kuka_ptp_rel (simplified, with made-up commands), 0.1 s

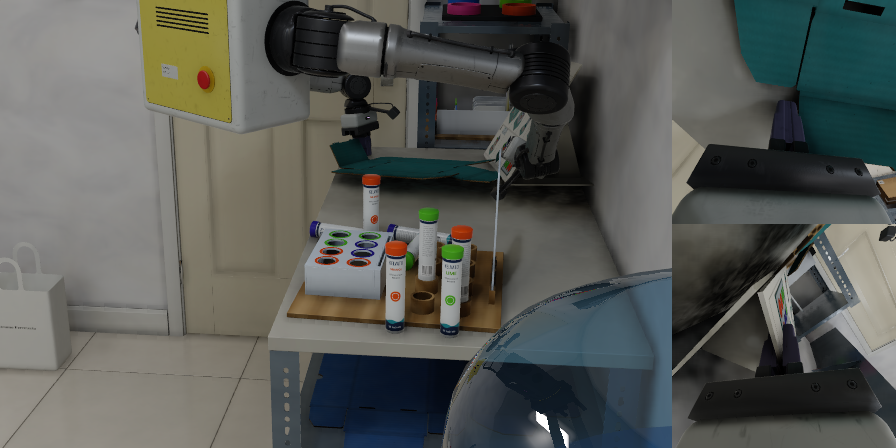R joints 81 51 -123 86 -110 -28 42, 620 -262 966, 68 69 -23, -53 69 49, 3. L joints 61 31 -75 65 76 -74 -51, 626 223 885, 2 -17 -98, -99 -13 0, 0. Torso joints 420. Base. Camera -1097 -1389 1528, 67 66 -34, 70 -71 0

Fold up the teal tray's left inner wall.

R: GRIP(0.0)
L: PTP_REL {A1 -0.18, A2 0.42, A3 0.01, A4 0.95, A5 -0.27, A6 0.05, A7 1.24}
